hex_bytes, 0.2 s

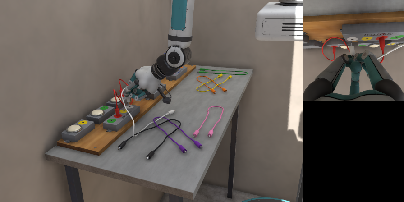R -101 380 994, -71 62 33, -71 -65 -28, 17, tips 0 20 116, -4 4 131, 4 8 144, 15 -15 90, -12 -1 145. Base. Camera 473, -2 38 92, 100 5 0

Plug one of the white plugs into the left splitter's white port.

8227DE8057987C98A9E1F800800800800800800800800800800800800800800800800800800
